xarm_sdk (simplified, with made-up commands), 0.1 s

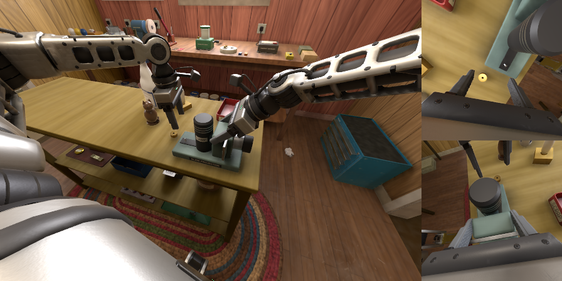R 417 164 1011, -11 67 -73, 99 16 0, 79. L 420 322 1005, 5 -8 -100, -93 -38 -2, 74. Base. Head 27 45. Camera 112 37 1297, 63 32 -70, 45 -89 0
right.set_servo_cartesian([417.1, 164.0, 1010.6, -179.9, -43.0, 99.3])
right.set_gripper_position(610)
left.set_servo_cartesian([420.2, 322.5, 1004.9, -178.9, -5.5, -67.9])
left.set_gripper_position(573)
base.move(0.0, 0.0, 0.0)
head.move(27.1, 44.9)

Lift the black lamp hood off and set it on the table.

right.set_servo_cartesian([417.7, 164.5, 1010.5, -179.9, -43.0, 99.4])
right.set_gripper_position(555)
left.set_servo_cartesian([416.4, 287.6, 1037.9, -179.5, -2.3, -75.4])
left.set_gripper_position(635)
base.move(0.1, 0.0, 0.0)
head.move(27.0, 44.7)
